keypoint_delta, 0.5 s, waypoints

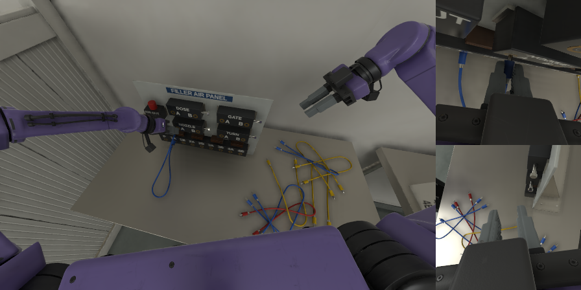R 271 296 343, -64 76 -7, -11 0 99, 25. L -195 496 425, 46 77 44, 89 -41 -21, 13. Base. Head -7 55. Camera 680, 0 82 58, 100 0 0

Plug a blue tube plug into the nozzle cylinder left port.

R500501501500499500500500500 L506500521488506504510495499 B500500500
